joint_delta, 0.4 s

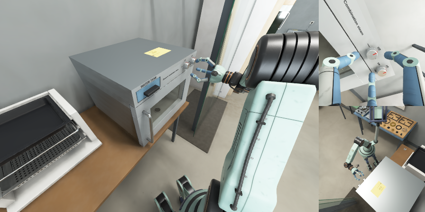R joints 62 19 106 102 89 -73, 445 -324 391, 94 34 -1, 29 -78 56, 68, tips 0 -42 146, 36 21 146, -37 21 147. Torso joints 158. Base. Head -32 44. Camera 51 167 672, 61 -38 -70, -53 -85 0

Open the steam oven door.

R542470562474540476489t500509499i491496499m509495499 B500500500
